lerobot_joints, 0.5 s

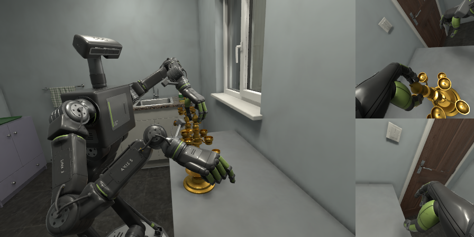R joints 29 40 -20 120 16 -79 59, 553 -261 250, 43 16 -89, 86 -38 35, 41, tips 15 8 124, 15 85 125, 6 43 74, -10 40 66, -22 39 60. L joints 123 33 -107 116 83 -60 64, 449 41 345, -1 0 -100, -91 41 0, 31, tips 16 -24 124, 24 -70 126, 6 -70 125, -10 -43 56, -22 -42 51. Torso joints 456. Base. Camera 555 -708 572, -23 93 -28, 97 22 -8
{"right_j1.pos": 29.0, "right_j2.pos": 40.1, "right_j3.pos": -19.9, "right_j4.pos": 120.2, "right_j5.pos": 16.1, "right_j6.pos": -78.8, "right_j7.pos": 59.4, "right_grip.pos": 43, "right_thumb_x.pos": 14.8, "right_thumb_y.pos": 8.3, "right_thumb_z.pos": 124.4, "right_index_x.pos": 14.7, "right_index_y.pos": 85.4, "right_index_z.pos": 125.2, "right_middle_x.pos": 6.0, "right_middle_y.pos": 43.5, "right_middle_z.pos": 73.9, "right_ring_x.pos": -9.8, "right_ring_y.pos": 40.2, "right_ring_z.pos": 65.9, "right_little_x.pos": -21.6, "right_little_y.pos": 38.8, "right_little_z.pos": 59.6, "left_j1.pos": 123.4, "left_j2.pos": 33.1, "left_j3.pos": -107.0, "left_j4.pos": 116.2, "left_j5.pos": 83.0, "left_j6.pos": -60.4, "left_j7.pos": 63.9, "left_grip.pos": 32, "left_thumb_x.pos": 16.2, "left_thumb_y.pos": -24.1, "left_thumb_z.pos": 124.0, "left_index_x.pos": 24.0, "left_index_y.pos": -70.3, "left_index_z.pos": 125.8, "left_middle_x.pos": 6.1, "left_middle_y.pos": -70.2, "left_middle_z.pos": 125.3, "left_ring_x.pos": -10.4, "left_ring_y.pos": -42.7, "left_ring_z.pos": 55.9, "left_little_x.pos": -21.9, "left_little_y.pos": -41.8, "left_little_z.pos": 51.1, "t1.pos": 455.9, "forward.pos": 0.0, "left.pos": 0.0, "turn_left.pos": 0.0}

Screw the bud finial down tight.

{"right_j1.pos": 29.1, "right_j2.pos": 40.1, "right_j3.pos": -19.9, "right_j4.pos": 120.1, "right_j5.pos": 16.1, "right_j6.pos": -78.8, "right_j7.pos": 59.4, "right_grip.pos": 43, "right_thumb_x.pos": 14.7, "right_thumb_y.pos": 8.6, "right_thumb_z.pos": 124.4, "right_index_x.pos": 14.7, "right_index_y.pos": 85.6, "right_index_z.pos": 125.2, "right_middle_x.pos": 5.8, "right_middle_y.pos": 43.7, "right_middle_z.pos": 73.5, "right_ring_x.pos": -9.8, "right_ring_y.pos": 40.0, "right_ring_z.pos": 65.2, "right_little_x.pos": -21.4, "right_little_y.pos": 38.8, "right_little_z.pos": 59.6, "left_j1.pos": 129.1, "left_j2.pos": 14.3, "left_j3.pos": -111.1, "left_j4.pos": 108.1, "left_j5.pos": 90.1, "left_j6.pos": -86.0, "left_j7.pos": 116.8, "left_grip.pos": 35, "left_thumb_x.pos": 15.6, "left_thumb_y.pos": -22.5, "left_thumb_z.pos": 124.4, "left_index_x.pos": 24.0, "left_index_y.pos": -72.2, "left_index_z.pos": 125.8, "left_middle_x.pos": 6.0, "left_middle_y.pos": -71.1, "left_middle_z.pos": 125.3, "left_ring_x.pos": -10.4, "left_ring_y.pos": -41.0, "left_ring_z.pos": 61.5, "left_little_x.pos": -21.4, "left_little_y.pos": -39.9, "left_little_z.pos": 56.4, "t1.pos": 455.9, "forward.pos": 0.0, "left.pos": 0.1, "turn_left.pos": 0.0}
